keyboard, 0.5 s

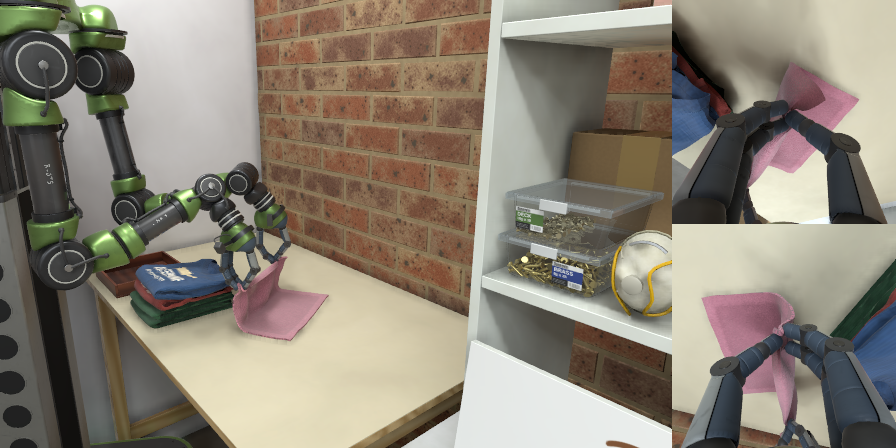R -237 471 1148, 1 100 0, -95 1 31, 0, tips 0 -10 145, 12 7 146, -12 8 147. L -181 466 1324, 0 100 0, 100 0 6, 0, tips 0 10 143, 12 -4 145, -12 0 146. Base. Camera 587, 0 27 96, 100 0 0

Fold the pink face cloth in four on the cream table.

R> d40 f19 s8 i1 j3 x1 L> d44 f18 s9 i1 j2
